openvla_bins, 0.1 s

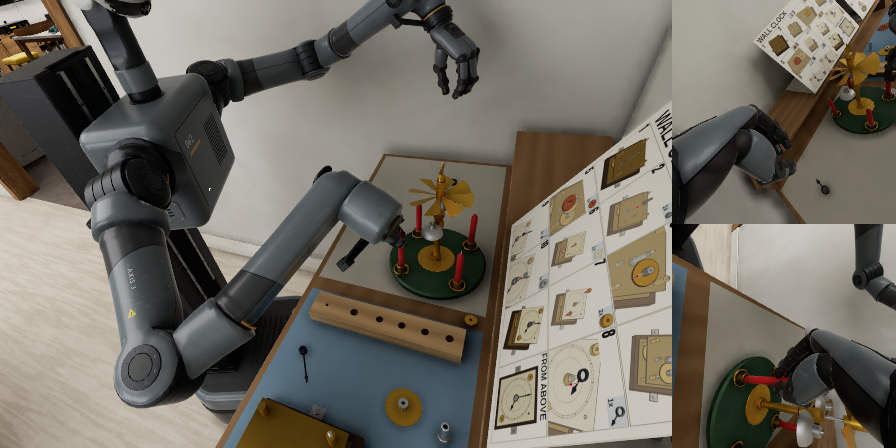R 125 30 716, 62 47 63, -34 -56 75, 4, tips 16 34 123, 24 54 125, 6 56 125, -14 43 56. L 265 -307 809, 15 75 65, -63 -44 64, 15, tips 17 -31 123, 25 -63 124, 6 -63 124, -13 -41 67. Base. Camera 629, -14 -74 -66

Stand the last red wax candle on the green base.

128 129 129 128 128 128 0 128 128 128 128 128 128 128 128 128 128 128 128 128 128 128 128 128 128 39 128 128 128 128 128 128 128 128 128 128 128 128 128 128 128
